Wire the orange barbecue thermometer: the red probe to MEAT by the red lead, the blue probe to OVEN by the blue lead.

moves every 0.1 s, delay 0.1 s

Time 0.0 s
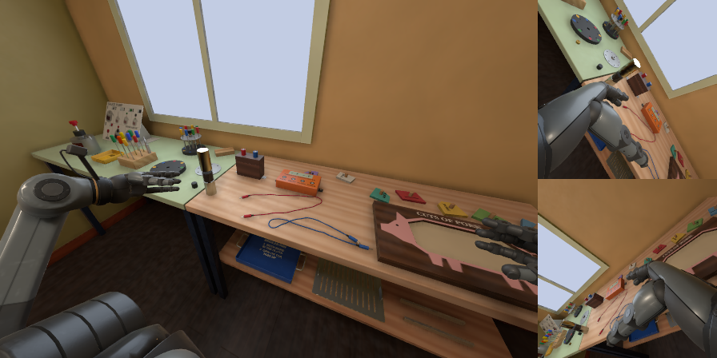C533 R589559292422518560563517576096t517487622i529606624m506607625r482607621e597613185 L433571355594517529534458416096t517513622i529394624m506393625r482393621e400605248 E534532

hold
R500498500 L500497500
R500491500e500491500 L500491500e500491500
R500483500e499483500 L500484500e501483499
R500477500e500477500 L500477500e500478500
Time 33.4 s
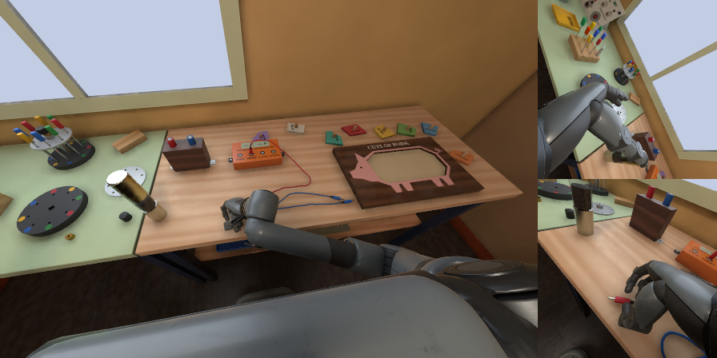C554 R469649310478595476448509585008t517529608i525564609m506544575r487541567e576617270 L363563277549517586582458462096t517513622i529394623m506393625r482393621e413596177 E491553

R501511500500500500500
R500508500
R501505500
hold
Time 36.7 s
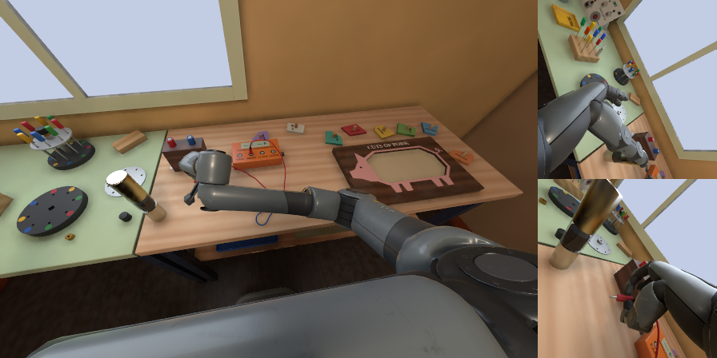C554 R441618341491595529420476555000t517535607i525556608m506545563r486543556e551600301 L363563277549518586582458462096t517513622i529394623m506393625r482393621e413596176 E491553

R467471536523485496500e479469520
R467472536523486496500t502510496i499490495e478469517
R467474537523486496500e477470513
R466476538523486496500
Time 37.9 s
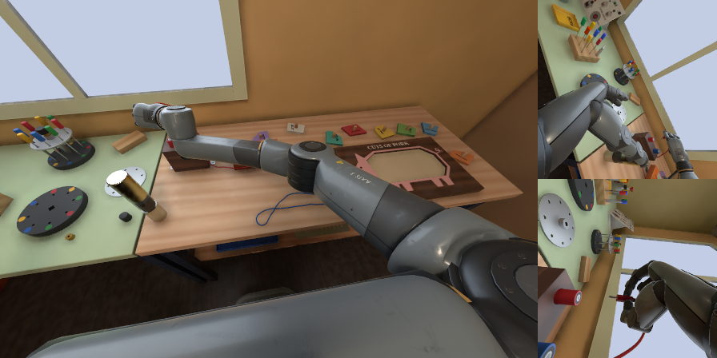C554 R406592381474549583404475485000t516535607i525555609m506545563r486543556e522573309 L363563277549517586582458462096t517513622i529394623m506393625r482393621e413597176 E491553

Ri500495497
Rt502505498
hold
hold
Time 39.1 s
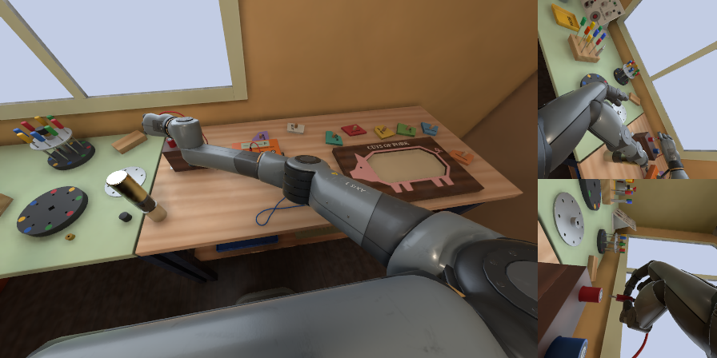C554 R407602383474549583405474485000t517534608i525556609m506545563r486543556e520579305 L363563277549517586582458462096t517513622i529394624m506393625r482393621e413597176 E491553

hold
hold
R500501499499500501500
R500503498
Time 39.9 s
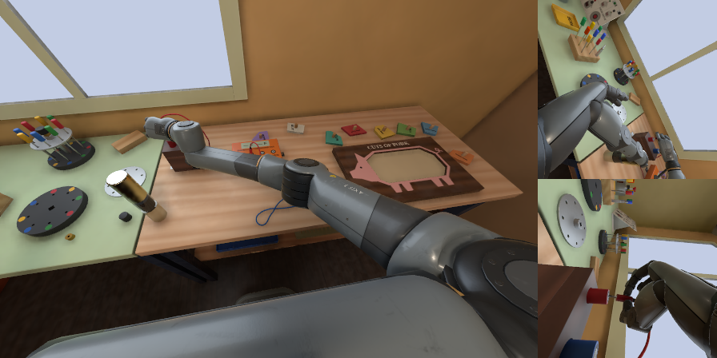C554 R406605383473549583405473485000t517534607i525556609m506545563r486543556e519580304 L363563277549517586582458462096t517513622i529394624m506393625r482393621e413597176 E491553

R503502496
R502502495
hold
Ri499494496
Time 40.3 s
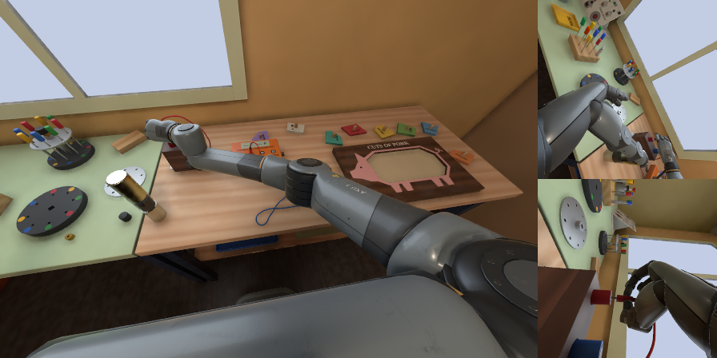C554 R407606381473549583405473485000t517534608i525556609m506545563r486543556e521581305 L363562277549517586582458462096t517513622i529394624m506393625r482393621e413596176 E491553

Rt502505498
hold
Ri499495497
hold
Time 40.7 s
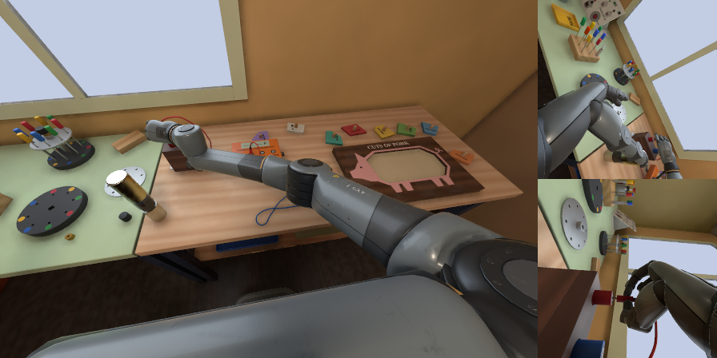C554 R407606381473549583405473485000t517534608i525556609m506545563r486543556e522581305 L363563277549517586582458462096t517513622i529394623m506393625r482393621e413596176 E491553

R500502499499500500500t502507497i499493496
R500506500497500499500
R501509501496500499500t503509496i499491495
R502510501497500499500
R502511501498500499500t502511495i499490494
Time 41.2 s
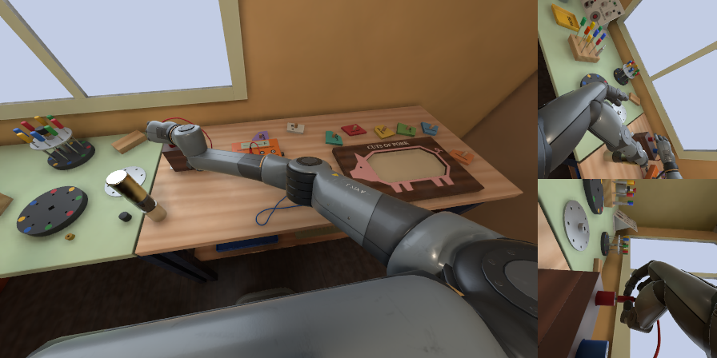C554 R407608381473552581405473486000t516534607i525556609m506545563r486543556e521580306 L363562277549517586582458462096t517513622i529394624m506393625r482393621e413596177 E491553

R502511502t503512494i499488493e499499500
R502510502t504514494i499486492
Rt505515493i499485490
Rt506516492i499483489
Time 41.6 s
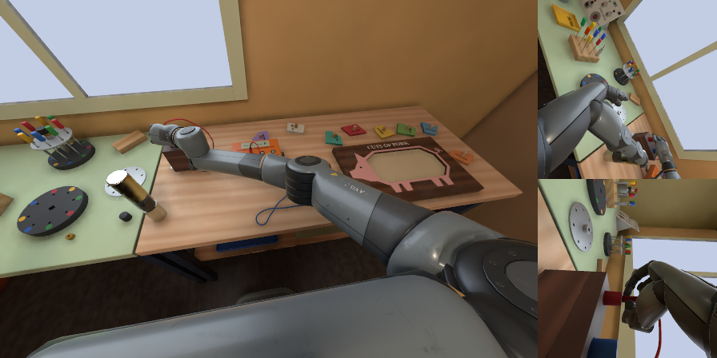C554 R408611381474553580405473486000t514535607i525556610m506545563r486543556e521580306 L363563277549517586582458462096t517513622i529394623m506393625r482393621e413597177 E491553

Rt506516492
hold
hold
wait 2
R500502501
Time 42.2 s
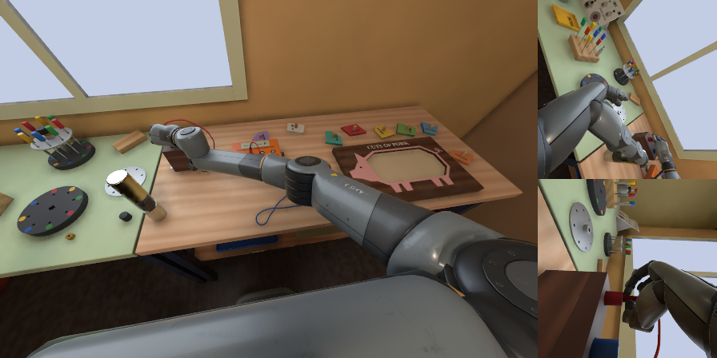C554 R408611381474553580405473486000t514536607i525556610m506545563r486543556e521580306 L363563277549517586582458462096t517513622i529394624m506393625r482393621e413597177 E491553

R499499501
R498497500
R498496499t506515492i499484489
Rt504511495i499488492
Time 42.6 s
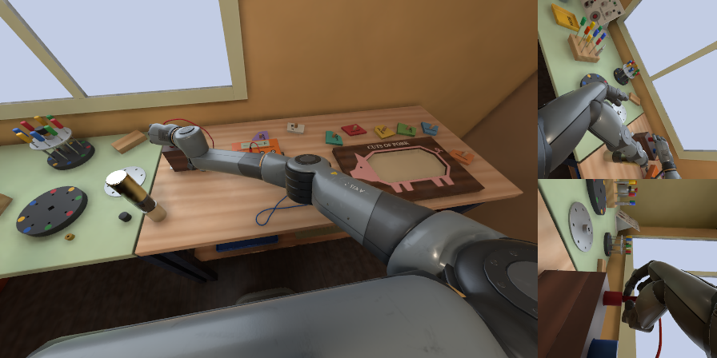C554 R408610380474554580404474487000t514536607i525556610m506545563r486543556e521579306 L363563277549518586582458462096t517513622i529394624m506393625r482393621e413596176 E491553

Rt504508497i499490495
Ri499490494
hold
Rt504509496
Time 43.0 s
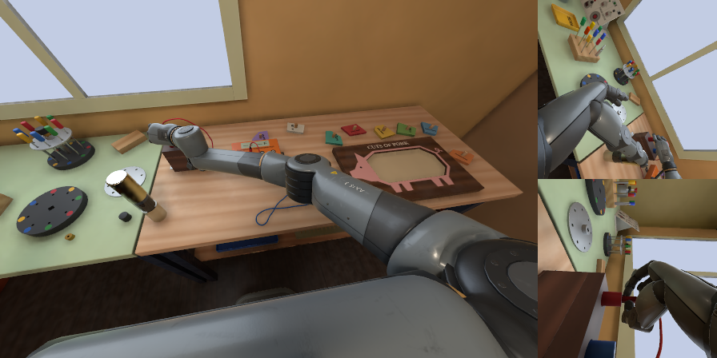C554 R407610381474554580404474487000t514535608i525556610m506545563r486543556e521579306 L363563277549518586582458462096t517513622i529394624m506393625r482393621e413596176 E491553

hold
Rt504507497i500493495m500500501r500500501
R500500500t503500499i500500497m500499505r500499505
Rt503494500i501508498m500499507r500500507
Rt502491501i501510499m500498509r500498508
Rt501491501i501509500m500500507r500498506
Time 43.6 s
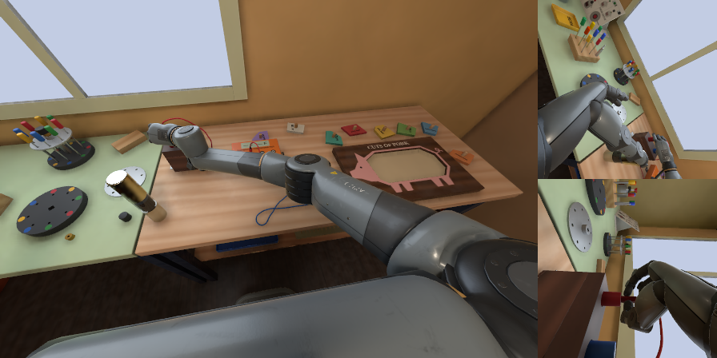C554 R407610381474554580404474487001t517533608i525558608m506544568r487542561e521579306 L363563277549517586582458462096t517513622i529394624m506393625r482393621e413596176 E491553

Rt500496500i500504501
hold
Rm500500501
hold
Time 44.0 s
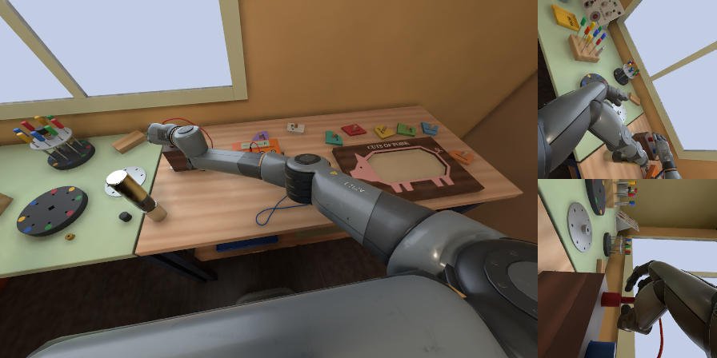C554 R407610381474554580404474487013t517526608i526566609m506544575r487540566e521579306 L363563277549517586582458462096t517513622i529394623m506393625r482393621e413596176 E491553

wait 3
R503496496
R506491491
R517488486
R531487482
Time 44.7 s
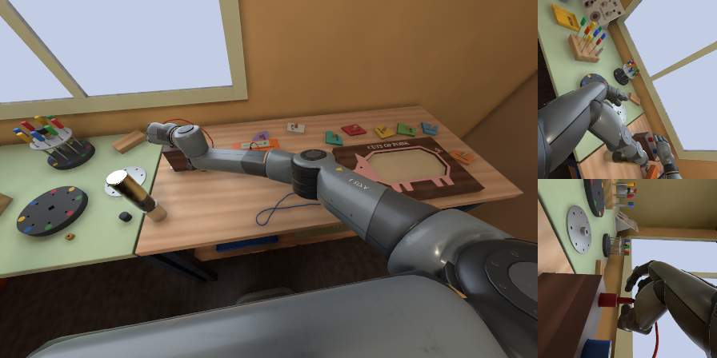C554 R409607378474553580405474487013t517526608i526566609m506544575r487540566e525578308 L363563277549517586582458462096t517513622i529394624m506393625r482393621e413596176 E491553

R541492484500504500500
R545498489500510500500
R545505494500516499500e533508501
R543509498501521499500e523511497
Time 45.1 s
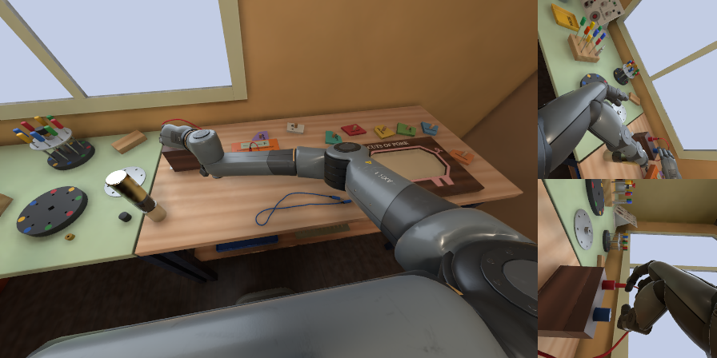C554 R426605372482553583404473496013t517526608i526566609m506544575r487540566e543578314 L363562277549517586582458462096t517513622i529394623m506393625r482393621e412597176 E491553

R542513500501524499500e515515494
R542515502501525499500e509518492
R542517505502525499500e505517491
R542519507502526499500e501517490
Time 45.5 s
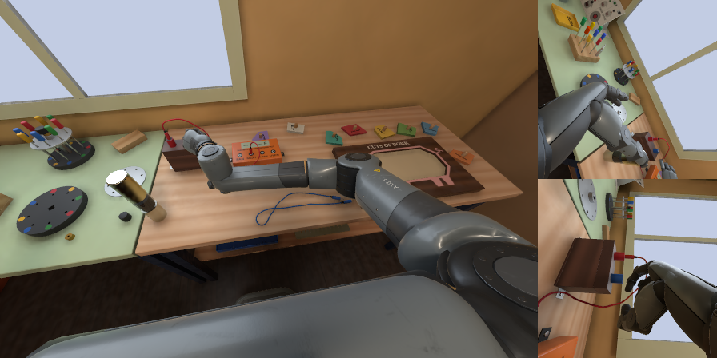C554 R446610372511552585407474528013t517526608i526566609m506544575r487540566e551583312 L363563277549517586582458462096t517513622i529394623m506393625r482393621e413596177 E491553

R540521508501526499500e497516490
R539523509501526499500e494515490
R537525511502525499500
R535528513502525499500
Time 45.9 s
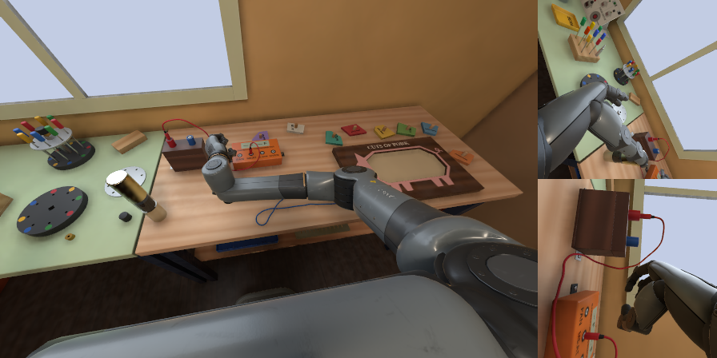C554 R464619375541551576424474559013t517526608i526566609m506544575r487540566e551590308 L363563277549517586582458462096t517513622i529394623m506393625r482393621e413597177 E491553

R528526513501522499500
R519522511501518499500
R510515507501511500500
hold
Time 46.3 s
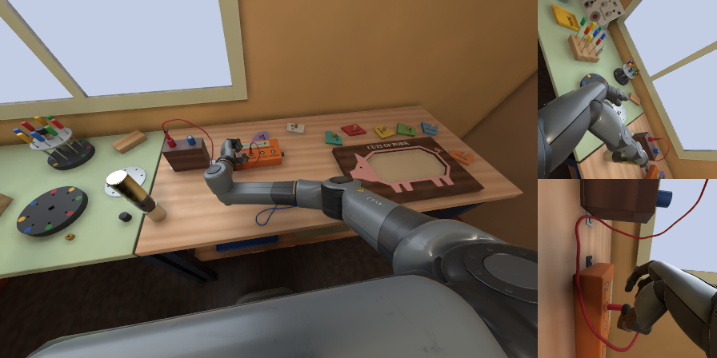C554 R476630380562549561444473578013t517526608i526566609m506544575r487540566e544595304 L363563277549518586582458462096t517513622i529394624m506393625r482393621e413596176 E491553

R501500500500501500500
hold
hold
R504503504
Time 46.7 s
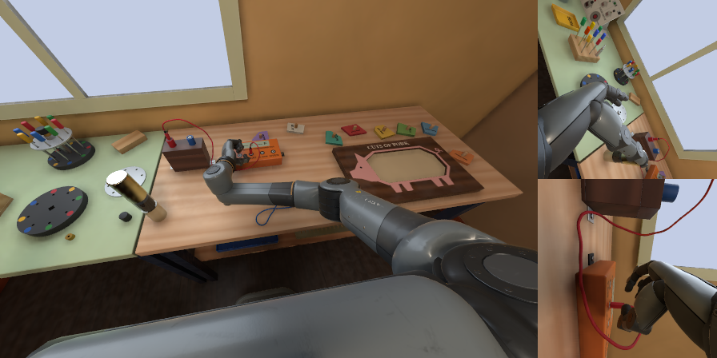C554 R476630380564549560446473580013t517526608i526566609m506544575r487540566e542596303 L363563277549518586582458462096t517513622i529394624m506393625r482393621e413597177 E491553

R510507510
R515508513
R515506513
R512504511
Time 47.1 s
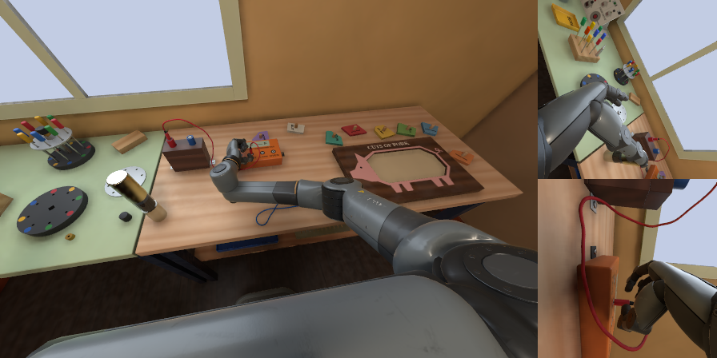C554 R481633384564549560446473580013t517526608i526566609m506544575r487540566e545596304 L363563277549517586582458462096t517513622i529394623m506393625r482393621e413597176 E491553

R508502507
R504500504
hold
hold
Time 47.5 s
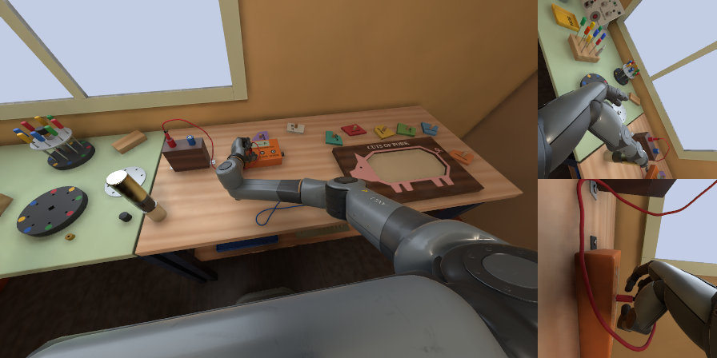C554 R484633387563549560446473579013t517526608i526566609m506544575r487540566e547595304 L363563277549517586582458462096t517513622i529394623m506393625r482393621e413597176 E491553

R501500500t500501500i500499500
Rt500505500i500495500
Ri500495500
R500500500i500494500
Ri500494500
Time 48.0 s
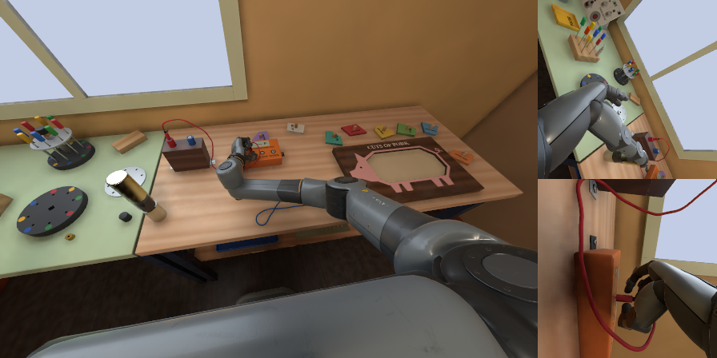C554 R484633387563549560446473579007t517529608i525562609m506544575r487540566e547595304 L363563277549517586582458462096t517513622i529394623m506393625r482393621e413597176 E491553

Rt500501500i500494500
Rt500502500i500494500
Rt500503499i500500499
Rt500500499i500498498
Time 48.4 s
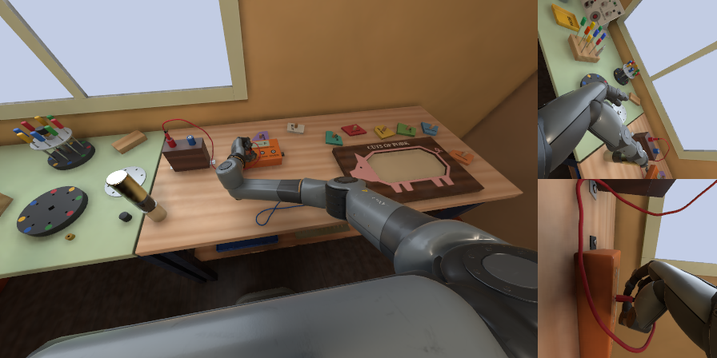C554 R484633387563549560446473579002t517531608i525556610m506544575r487540566e547595304 L363563277549517586582458462096t517513622i529394624m506393625r482393621e413597176 E491553

Rt501504498i500494497m500500498r500500499
Rt501507497i499490495m500500497r500500497
Rt501510496i499489494m500500497
Rm500500497r500500497
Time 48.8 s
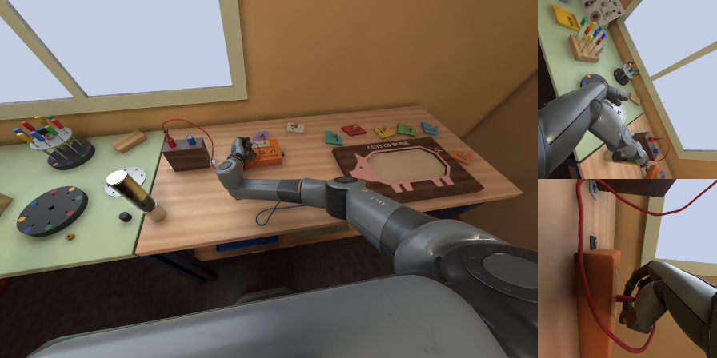C554 R484633387563549560446473579000t517533607i525555609m506544573r487540565e547595304 L363563277549518586582458462096t517513622i529394623m506393625r482393621e413597176 E491553

Rt502510495i499489494m500500497r500500497
Rt502510496m500500497r500500497
Rm500500497r500500497
Rm500500497r500500497
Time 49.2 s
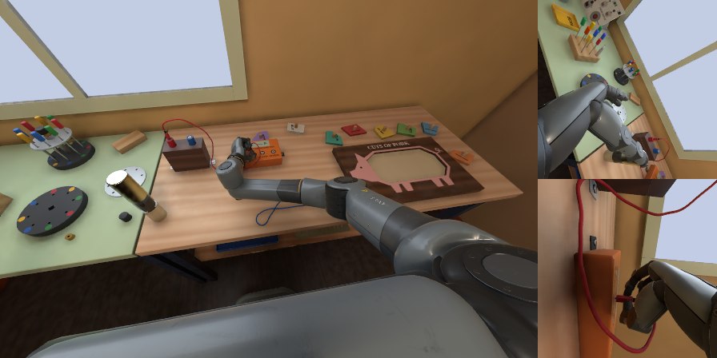C554 R484633387563549560446473579000t517533607i525555609m506544569r487540561e547595304 L363563277549517586582458462096t517513622i529394624m506393625r482393621e413597176 E491553

hold
R501498500m500500497r500501498
R501495500
R501491500e502495504
